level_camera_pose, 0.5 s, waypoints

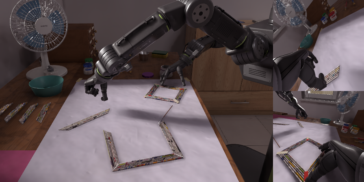R 165 442 1004, -8 83 -55, -99 -1 12, 81, tips 13 -10 103, 18 89 104, 3 90 105, -11 91 102, -24 88 86. L -144 405 785, -4 100 -4, 72 0 -70, 21, tips 13 -16 91, 14 -62 92, 5 -37 62, -9 -34 55, -18 -33 50. Camera 1217, 0 43 90, 100 1 0
R541611501492583445401499512081t500500500i500500500m500500500r500500500l500500500 L464601446496600496572500430021t500500500i500500500m500500500r500500500l500500500

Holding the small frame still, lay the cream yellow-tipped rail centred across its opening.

R541611501493583444401500512081r497498501 L461610439506600505567500426024t500502499i499497500
